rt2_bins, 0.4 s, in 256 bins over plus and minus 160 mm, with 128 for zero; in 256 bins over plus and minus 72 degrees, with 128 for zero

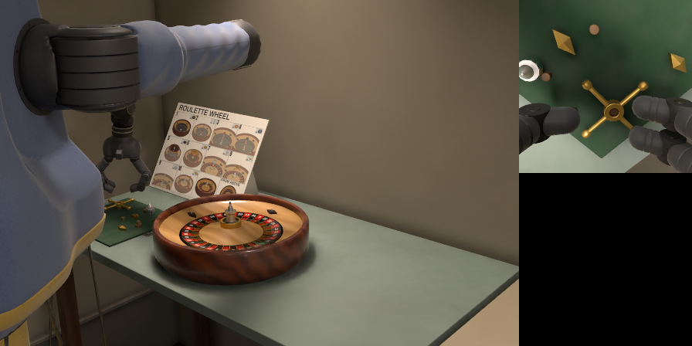R 811 94 66, 3 11 -99, -24 97 10, 44, tips 0 -34 159, 15 33 160, -15 33 160. Base. Camera -903 -731 716, 93 22 -31, 22 -98 -3

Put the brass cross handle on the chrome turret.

0 138 147 123 126 133 128 181 128 128 128 128 128 128 128 128 128 128 128 128
